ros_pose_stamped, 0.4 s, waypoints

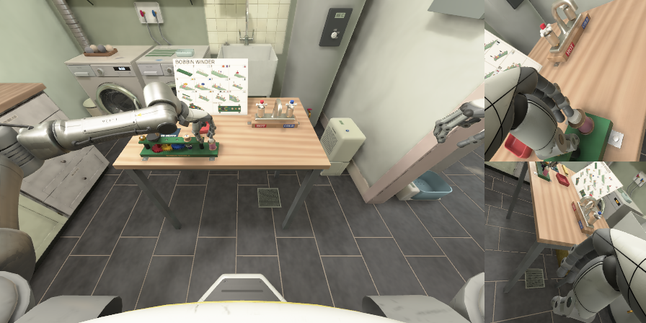R 491 -617 203, 0 0 -100, 57 82 0, 29, tips 15 28 134, 25 73 135, 7 73 135, -11 43 71. L 647 147 86, 2 -1 -100, -76 65 -2, 25, tips 15 -29 134, 25 -70 134, 6 -71 135, -11 -44 71. Base. Head 0 48. Camera 130 -3 513, 67 0 -74, 0 -100 0
right_pose: {position: {x: 0.4909, y: -0.6168, z: 0.2030}, orientation: {x: 0.300, y: 0.954, z: -0.001, w: 0.001}}
right_gripper: {position: 0.0289}
right_thumb: {thumb_x: 0.0149, thumb_y: 0.0279, thumb_z: 0.1340}
right_index: {index_x: 0.0253, index_y: 0.0729, index_z: 0.1350}
right_middle: {middle_x: 0.0070, middle_y: 0.0733, middle_z: 0.1354}
right_ring: {ring_x: -0.0105, ring_y: 0.0435, ring_z: 0.0710}
left_pose: {position: {x: 0.6471, y: 0.1471, z: 0.0855}, orientation: {x: -0.420, y: 0.907, z: -0.010, w: 0.005}}
left_gripper: {position: 0.0250}
left_thumb: {thumb_x: 0.0151, thumb_y: -0.0293, thumb_z: 0.1343}
left_index: {index_x: 0.0250, index_y: -0.0698, index_z: 0.1336}
left_middle: {middle_x: 0.0064, middle_y: -0.0713, middle_z: 0.1353}
left_ring: {ring_x: -0.0107, ring_y: -0.0436, ring_z: 0.0710}
base: {forward: 0.0000, left: 0.0000, turn_left: 0.000}
head: {pan: -0.001, tilt: 0.838}

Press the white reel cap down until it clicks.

right_pose: {position: {x: 0.4924, y: -0.6166, z: 0.2028}, orientation: {x: 0.300, y: 0.954, z: -0.001, w: 0.001}}
right_gripper: {position: 0.0290}
right_thumb: {thumb_x: 0.0144, thumb_y: 0.0271, thumb_z: 0.1340}
right_middle: {middle_x: 0.0066, middle_y: 0.0735, middle_z: 0.1355}
right_ring: {ring_x: -0.0105, ring_y: 0.0437, ring_z: 0.0707}
left_pose: {position: {x: 0.6464, y: 0.1498, z: 0.0765}, orientation: {x: -0.421, y: 0.907, z: 0.001, w: 0.000}}
left_gripper: {position: 0.0269}
left_thumb: {thumb_x: 0.0146, thumb_y: -0.0285, thumb_z: 0.1343}
left_index: {index_x: 0.0259, index_y: -0.0741, index_z: 0.1364}
left_middle: {middle_x: 0.0063, middle_y: -0.0718, middle_z: 0.1353}
left_ring: {ring_x: -0.0107, ring_y: -0.0431, ring_z: 0.0705}
base: {forward: 0.0002, left: 0.0002, turn_left: 0.000}
head: {pan: -0.002, tilt: 0.838}
